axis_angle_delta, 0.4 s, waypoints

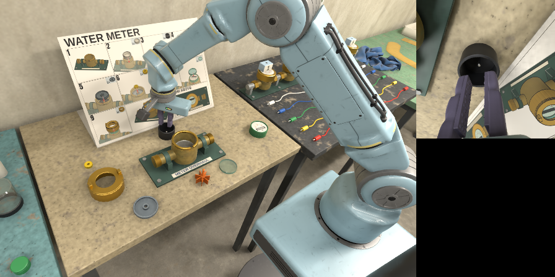R 558 260 59, 1 1 -100, 76 65 1, 16. Camera 27 544 579, 54 -48 -69, -58 -81 11

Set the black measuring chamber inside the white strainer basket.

position: 0.2 -0.4 -1.4; rotation: 0.16 -0.42 -0.89 1.6
